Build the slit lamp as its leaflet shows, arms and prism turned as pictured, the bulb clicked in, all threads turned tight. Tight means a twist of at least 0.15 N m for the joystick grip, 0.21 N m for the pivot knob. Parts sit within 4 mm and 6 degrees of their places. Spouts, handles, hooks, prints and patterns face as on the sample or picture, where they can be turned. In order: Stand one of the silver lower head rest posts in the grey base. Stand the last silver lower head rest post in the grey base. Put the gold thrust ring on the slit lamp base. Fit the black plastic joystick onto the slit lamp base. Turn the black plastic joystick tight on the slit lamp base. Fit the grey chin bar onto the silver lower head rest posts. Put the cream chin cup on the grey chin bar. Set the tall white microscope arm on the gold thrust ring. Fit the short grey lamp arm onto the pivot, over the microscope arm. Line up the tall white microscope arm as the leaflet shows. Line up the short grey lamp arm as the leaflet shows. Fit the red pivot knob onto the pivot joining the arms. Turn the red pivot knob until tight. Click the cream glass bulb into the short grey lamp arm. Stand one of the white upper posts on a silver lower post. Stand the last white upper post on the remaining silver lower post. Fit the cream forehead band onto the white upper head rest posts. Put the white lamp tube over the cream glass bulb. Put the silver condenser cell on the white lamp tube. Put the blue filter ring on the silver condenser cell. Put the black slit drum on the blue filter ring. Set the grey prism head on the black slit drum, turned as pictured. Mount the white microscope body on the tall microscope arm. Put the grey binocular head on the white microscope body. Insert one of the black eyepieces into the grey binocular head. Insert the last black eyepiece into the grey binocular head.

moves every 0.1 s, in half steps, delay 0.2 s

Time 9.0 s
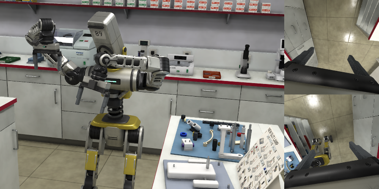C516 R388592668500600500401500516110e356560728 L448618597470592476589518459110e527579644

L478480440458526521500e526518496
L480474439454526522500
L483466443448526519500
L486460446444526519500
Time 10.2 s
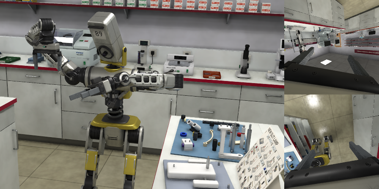C516 R388592668500600500401500516110e357560728 L441592569420510442549457424110e545596642

L533444545415516510500e535528510
L538452558413512511500e531532509
L545460572412510512500e534536512
L553472584412510512500e535534515
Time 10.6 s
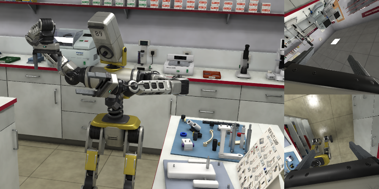C516 R388592668500600500401500516110e356560728 L448580576414472458546422457110e553603644

L563486592412510512500e539528521
L576504598414508513500
L596530596415506510500
Re500498500 L620562580423502497500e565534552
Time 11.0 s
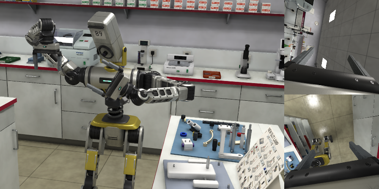C516 R388592668500600500401500516110e357561728 L460575594416447491552415509110e561610648

L636592547441494479500e575528569
L641610512468486462500e575520580
L642614484493476451500e571510589
L647614472509468447500e561504591
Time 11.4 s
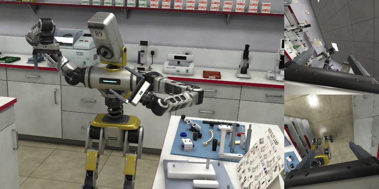C516 R388592668500600500401500516110e357560728 L486590608412455514546426549110e577616662

L656612471521462446500e554494593
L665608479525458446500e544486595
L673604493529456447500
L679596509532454451500
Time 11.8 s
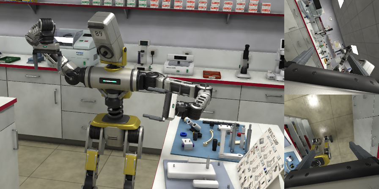C516 R388592668500600500401500516110e356560728 L518614603401492489502412548110e589615682

L683586524534454451500
L685574540535452454500
L683562555534450456500
L681550571533450460500
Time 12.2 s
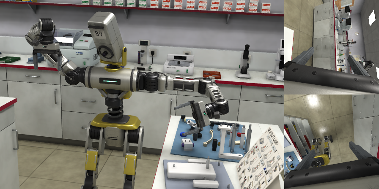C516 R388592668500600500401500516110e356560728 L557634606415533460457412519110e594610702

L673538583534452462500
L664526594533454464500
L651516604533456464500
L638506615532460466500e483460560
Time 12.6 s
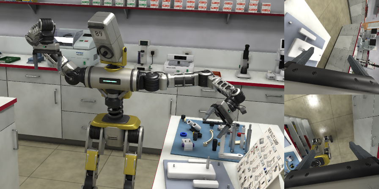C516 R388592668500600500401500516110e357560728 L595644622447566447433429478110e593603718

L623498620531464468500e484470552
L607492620530466471500e481470549
L593488618529468473500e480466542
L579482614527472477500e481470535
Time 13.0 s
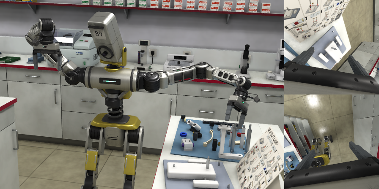C516 R388592668500600500401500516110e357560728 L624645647481587454430455444110e589595730

L567478609527476479500e480472531
L553478599525478482500e480474526
L542478590522480485500e482476523
L534478578519482486500e485482520
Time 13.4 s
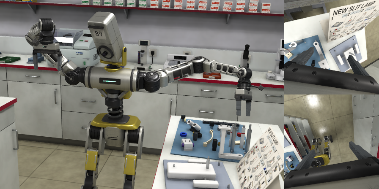C516 R388592668500600500401500516110e357560728 L640641671504595471438479424110e585589737

L527478564515486489500e487484514
L519482547512490492500e490486509
L512488533509492493500e492490508
L507494520
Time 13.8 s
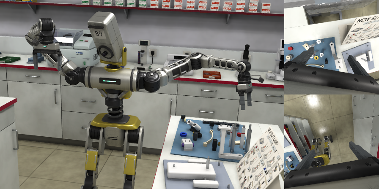C516 R388592668500600500401500516110e357560728 L647636686516597484447495415110e582586741

L503498508
hold
hold
hold
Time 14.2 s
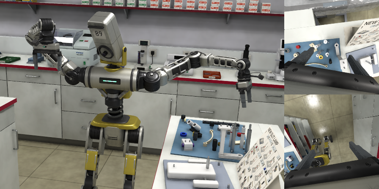C516 R388592668500600500401500516110e356560728 L648635690518598487449498414110e582585741

L511512505500508500500
L525528508501516498500
L536548513501526498500
L539562515501532498500
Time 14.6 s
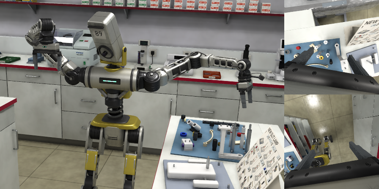C516 R388592668500600500401500516110e356560728 L651637691518597487444499417110e583587741

L534572512500534496500
L525572508498532495460
L514562504497526497460
L506550501499520497460
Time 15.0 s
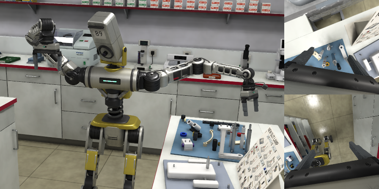C516 R388592668500600500401500516110e356560728 L658652694516597482426500433105e586596739

L502530501499510497465
L500514500
hold
L500502500
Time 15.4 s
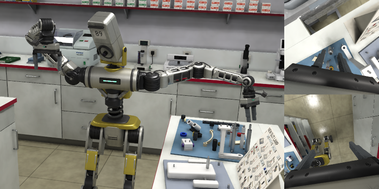C516 R388592668500600500401500516110e356560728 L659659694516597480420500440039e587600740

hold
hold
hold
L500522500
L500544500499500502500
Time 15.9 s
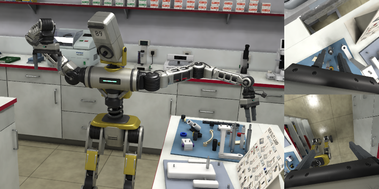C516 R388592668500600500401500516110e356560728 L659660694516597480420500439039e587600740

L500556500
L500556500
L500554500e503526497
L500548500e503524497
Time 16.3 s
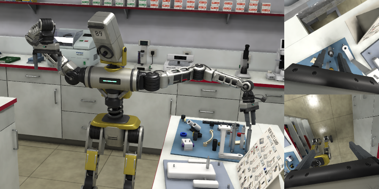C516 R388592668500600500401500516110e356560728 L659669694515597479420499439039e588604739

L500544500e504520495
L500538500502500501500e503516493
L500522500e502514496
Le500508500
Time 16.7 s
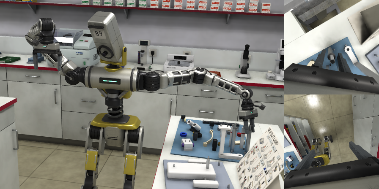C516 R388592668500600500401500516110e356560728 L659679694515597479420500439039e589609738

L501500503
L499500502500500500461
L500500500
hold
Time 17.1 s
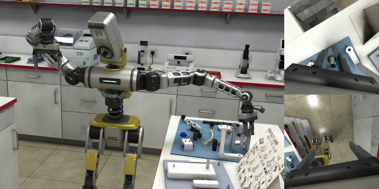C516 R388592668500600500401500516110e357560728 L659681694515597480421500439038e589610738

hold
hold
hold
L500486500
L499468497
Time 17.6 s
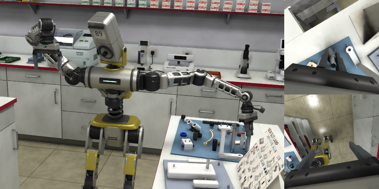C516 R388592668500600500401500516110e357560728 L659681694515597480420500439022e589610738

L488454488
L473448476
L457446458
L446448442
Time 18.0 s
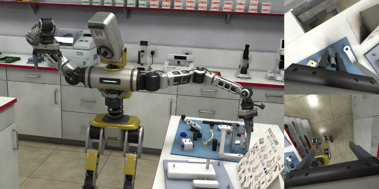C516 R388592668500600500401500516110e357560728 L656672691515597480421500439022e588605739

L440454431
L440458422
L443464415
L449470411e512492468
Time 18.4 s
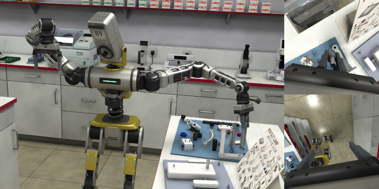C516 R388592668500600500401500516110e357560728 L644662677515597480421500439022e586597739

L455476407
L461480403
L463484399
L465486398
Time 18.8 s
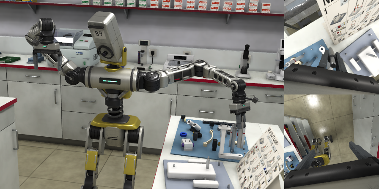C516 R388592668500600500401500516110e356560728 L634657657515597480421500439022e589595730

L465490398
L467494399e514536426
L464498400498498499500
L463502399498494499500
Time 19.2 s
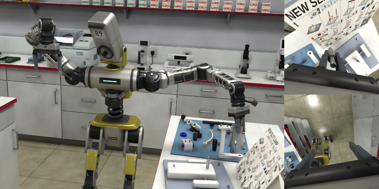C516 R388592668500600500401500516110e356560728 L627655636515597480421500439022e593600714

L462510401500494500500
L459516402500494500500
L458524406500492500500
L458530410498492499500
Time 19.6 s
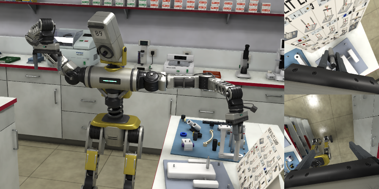C516 R388592668500600500401500516110e356560728 L618657614515597481423500436022e593610695

L460536420498492499500
L466542433499494497500
L476544455499496497500
L487542475500496500500
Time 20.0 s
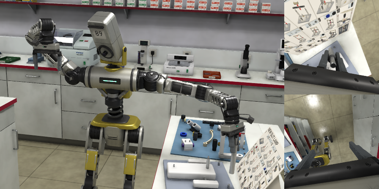C516 R388592668500600500401500516110e356560728 L610665597517597482427500432022e586620678

L497530492
L499514497
L500504500
hold
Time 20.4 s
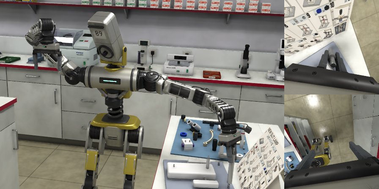C516 R388592668500600500401500516110e356560728 L608671594518597482428500430022e584622674

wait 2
L499500502
L497502503
hold
L500502500
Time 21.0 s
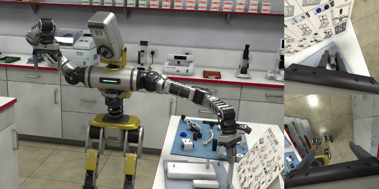C516 R388592668500600500401500516110e356560728 L608672594517597482428500430022e584622675

L500504500
L500506500
L500506500
L500506500
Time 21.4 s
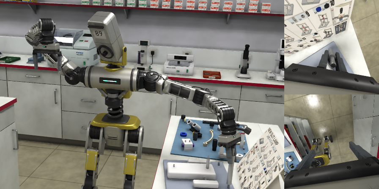C516 R388592668500600500401500516110e356560728 L608673594517597482428500430022e585623675

L500508500
L500510500
hold
hold
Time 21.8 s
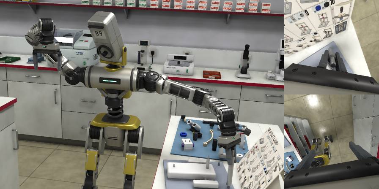C516 R388592668500600500401500516110e356560728 L608674594518597482428500430022e584623675

hold
L500516500
L500526500
L500526500
L500524500
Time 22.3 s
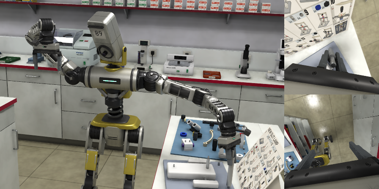C516 R388592668500600500401500516110e356560728 L608675594518597481428500430022e584623675

L500524500
L501526498
L501526498
L501524498
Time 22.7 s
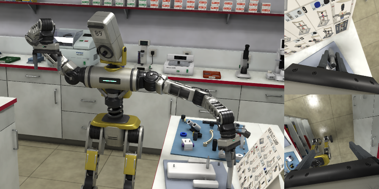C516 R388592668500600500401500516110e356560728 L608677594518597481428500430022e584624675

L501524498
hold
L500518500
L500512500
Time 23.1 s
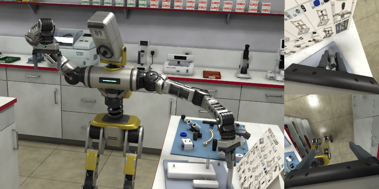C516 R388592668500600500401500516110e356560728 L608678594518597481428500430022e584624674

L500506500
L500504500500500500510
hold
hold
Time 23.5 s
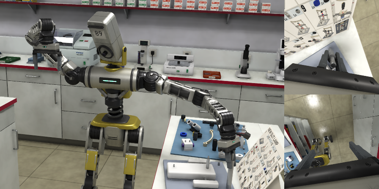C516 R388592668500600500401500516110e356560728 L608678594518597482428500430024e584624675

hold
hold
hold
L500476500
L500450500
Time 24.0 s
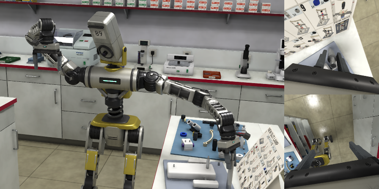C516 R388592668500600500401500516110e356560728 L608678594518597481428500430032e584624675

L499428502500496500500
L499420502500492500500
L501428503500488500500
L500446504502486501500
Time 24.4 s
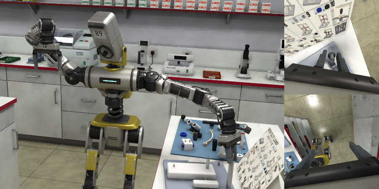C516 R388592668500600500401500516110e356560728 L608667594518597482430500429032e585621674

L501470503
hold
L500500500
hold
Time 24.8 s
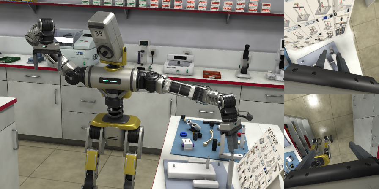C516 R388592668500600500401500516110e356560728 L608657595519597484435500424032e584619673

B499500500
B491500500
B476500499
B461500497
B450500497
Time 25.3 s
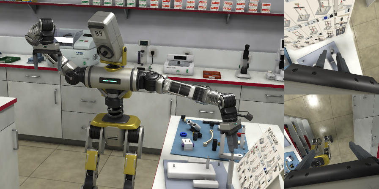C516 R389592669500600500401500516110e357560733 L608658596519597484435500424032e585619677

B446500497
B448500497
B457500497
B471500498
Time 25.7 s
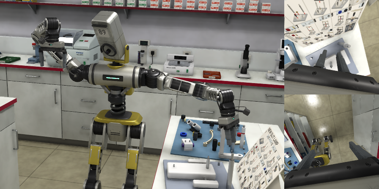C516 R392592692500600500401500517110e361560755 L611657617519597484434500425032e588619697

hold
hold
hold
hold
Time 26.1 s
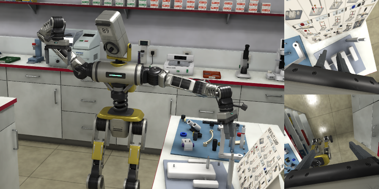C516 R393592703500600499402500518110e362560763 L612657627519597483434500425032e589619705

hold
hold
hold
hold
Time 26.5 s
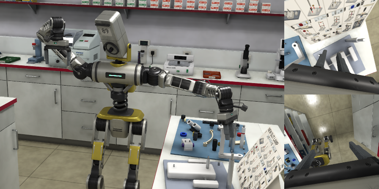C516 R393592702500600500402500518110e362560763 L612657626519597483434500425032e589619704

hold
L509500524500498500500
L519500552500496500500
L530498578500496500500
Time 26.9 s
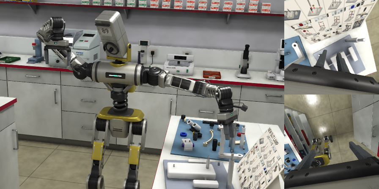C516 R393592702500600500402500518110e362560763 L612657626519597483434500425032e590619706

L534498593500494500507
L537496603500494500500
L538492605500494500500
L540488604500492500500
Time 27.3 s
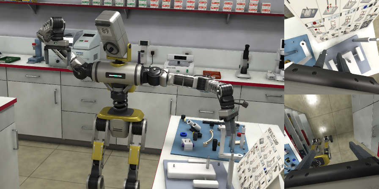C516 R393592702500600500402500518110e362560763 L618657643520597484437500422039e598610726

L540488604501492503500e498442591
L538490603501494503500e492458590
L538490603500494500500
L540492604501494498500
